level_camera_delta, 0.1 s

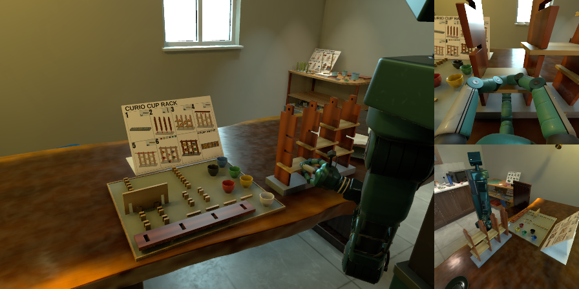R 331 497 976, -47 4 88, 78 49 39, 2, tips 0 -6 148, 6 3 148, -13 8 152. Base. Camera 605, 1 39 92, 100 -2 0

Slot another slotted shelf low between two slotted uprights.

R497500505500500500524t500520487i473484475m535480470 B500500500
